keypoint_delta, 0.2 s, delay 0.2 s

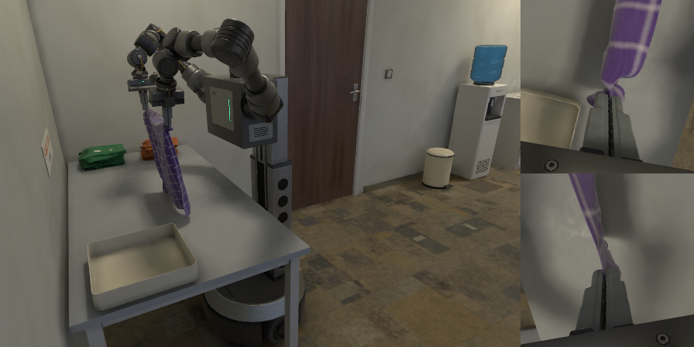R -515 266 1545, 8 99 -15, -87 -1 -49, 2. L -338 265 1230, -14 96 24, 87 1 49, 2. Base. Camera 1454, -1 36 93, 100 2 0

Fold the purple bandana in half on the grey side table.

R472517485485501489477496485 L474517484482502492474496487
